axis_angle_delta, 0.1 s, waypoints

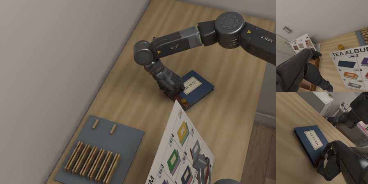R 436 -462 20, 0 0 -100, -88 47 0, 5, tips 18 33 106, 20 60 108, 7 45 63, -10 41 56, -22 42 51. L 588 171 318, 0 0 -100, -100 0 0, 96, tips 15 12 123, 21 -106 124, 4 -106 125, -13 -107 122, -28 -104 102. Base. Camera 649 405 1116, -6 -63 -78, -99 13 -2

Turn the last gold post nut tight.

right position: 0.2 -0.2 -0.2; rotation: 0.01 -0.01 -1.00 38.3; gripper: 0.0; thumb: 0.0 0.8 -0.4; index: 0.1 -0.9 -0.5; middle: 0.0 -0.1 0.1; ring: 0.0 0.2 -0.1; little: 0.1 -0.1 0.0
left position: 0.0 0.0 0.0; rotation: 0.16 -0.98 0.07 0.2
base: 0.0 0.0 0.0
